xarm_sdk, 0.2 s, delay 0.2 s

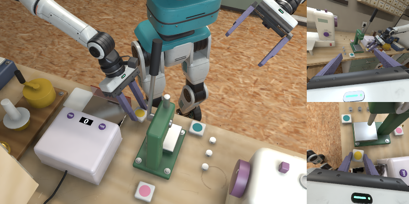R 373 -331 906, 40 24 -88, 52 -85 0, 45. L 397 28 1083, 31 -89 -34, -83 -43 37, 128. Camera 861 -496 1643, -55 25 -80, 40 91 1
right.set_servo_cartesian([373.4, -331.0, 905.7, 179.8, -28.1, 31.3])
right.set_gripper_position(298)
left.set_servo_cartesian([397.2, 28.0, 1083.1, 132.4, -59.9, -19.3])
left.set_gripper_position(850)

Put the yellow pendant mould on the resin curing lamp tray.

right.set_servo_cartesian([364.8, -374.1, 946.3, 179.7, -28.1, 33.9])
right.set_gripper_position(237)
left.set_servo_cartesian([397.2, 27.9, 1083.0, 132.4, -59.8, -19.3])
